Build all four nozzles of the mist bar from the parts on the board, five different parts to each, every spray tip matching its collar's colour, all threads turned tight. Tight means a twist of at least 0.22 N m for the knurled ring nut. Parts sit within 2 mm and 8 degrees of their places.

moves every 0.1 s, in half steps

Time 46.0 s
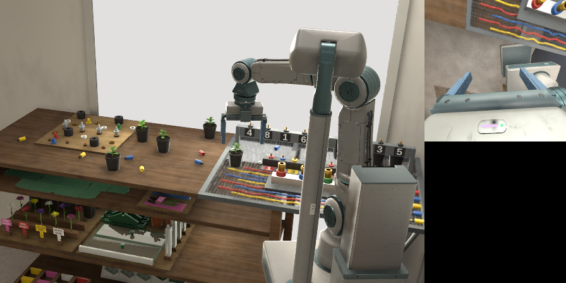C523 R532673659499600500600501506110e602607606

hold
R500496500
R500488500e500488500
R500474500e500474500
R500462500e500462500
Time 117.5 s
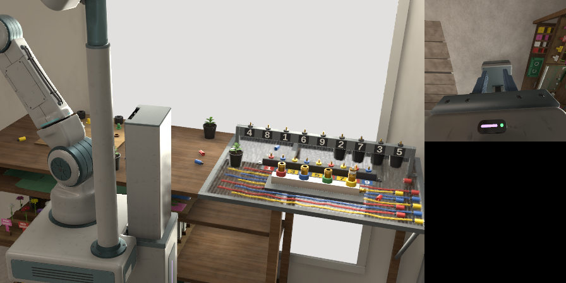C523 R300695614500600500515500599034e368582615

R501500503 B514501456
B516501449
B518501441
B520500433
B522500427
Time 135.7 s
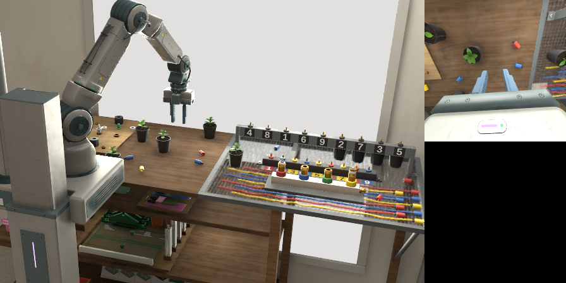C523 R473699765500600500597500476034e440586706

R402498561
R400500560
R401500559
R401500559
R401500559502498501500
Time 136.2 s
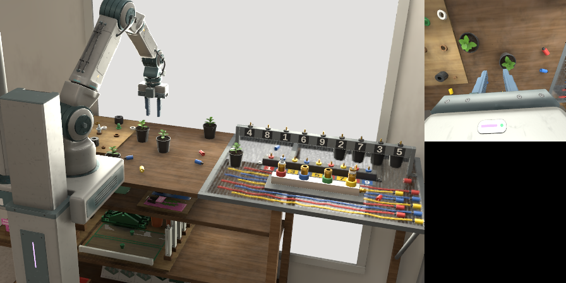C523 R447698781500600500597500476034e429586714

R400500560
R400500560
R400500560500500500500
R401500559
R401500559
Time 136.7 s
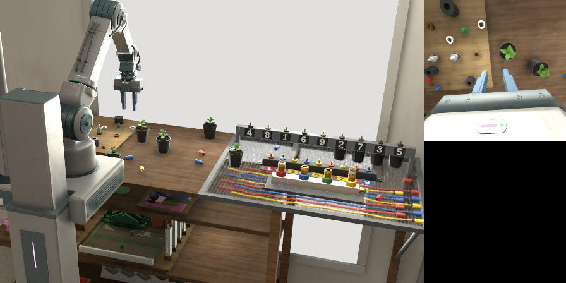C523 R423698795500600500597500476034e418589724

R401500559
R400502560
R400502560
R400500560e460534543
R401500559e458538542
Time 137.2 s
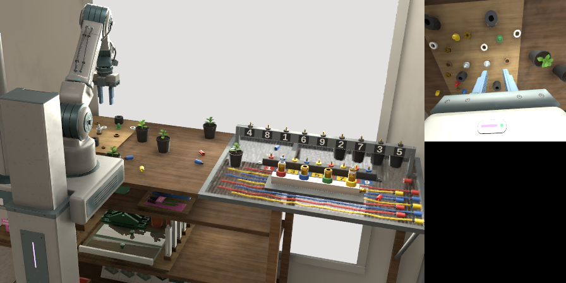C523 R394698812500600499597500476034e407596736

R403500559e452544542
R403502559e448548542
R401502559e445554543
R401506559e441564542
R401514559e439576543
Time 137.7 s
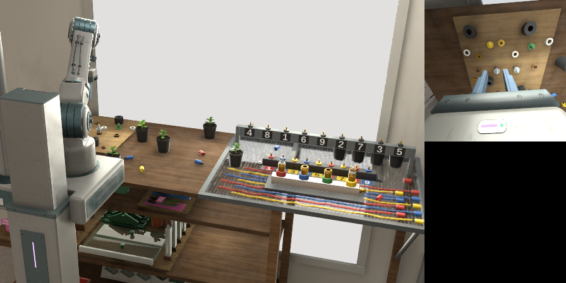C523 R368699827500600499597500477034e393610747

R403528557e437590542
R411542554503500499500e436600540
R425564544e443610536
R442580534
R469576520
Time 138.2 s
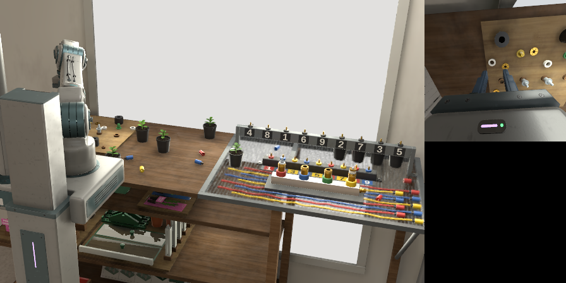C523 R348714839500600500597500477034e377637757

R488556508
R497528501
hold
R499500502
hold
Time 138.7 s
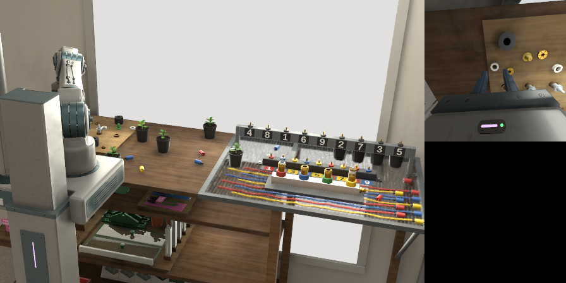C523 R348720839500600500597500477034e376644758

hold
R500512500
R498528499
R498544499
R498550499
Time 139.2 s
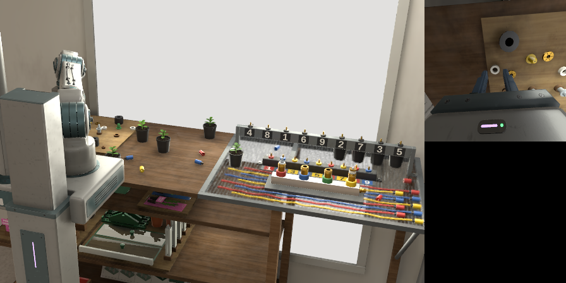C523 R347727839500600500597500476034e375647758

R501542498
R501528498
R502512501
hold
R500500500
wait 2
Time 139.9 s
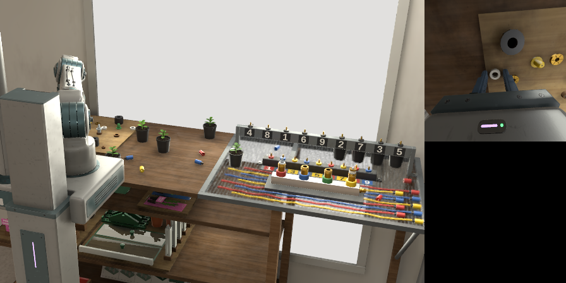C523 R347732839500600500597500476034e375651759

hold
hold
R501500498
hold
hold
hold
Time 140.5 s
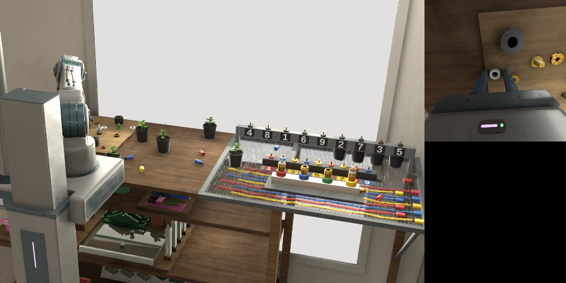C523 R347732839500600500597500476034e375650759

R500500500500500500484
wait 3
R500500500500500500495
hold
hold
R502486501
R502466501
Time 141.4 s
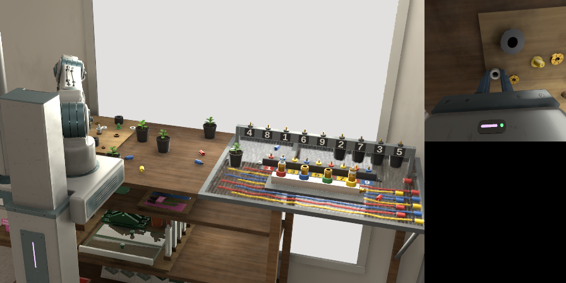C523 R347732839500600500597500476022e375650759

R502436501
R503414497
R514400490
R528396483
R552406470
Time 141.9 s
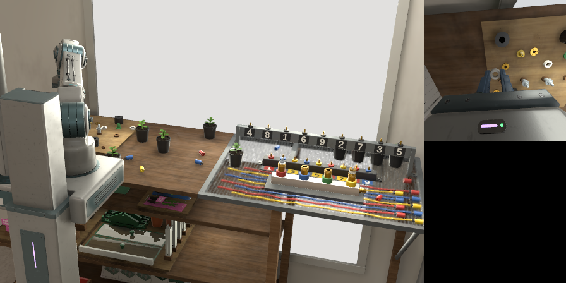C523 R350709838500600501597500477022e378633756

R571424459
R586450447
R595470442497500501500
R599488441
R599496441
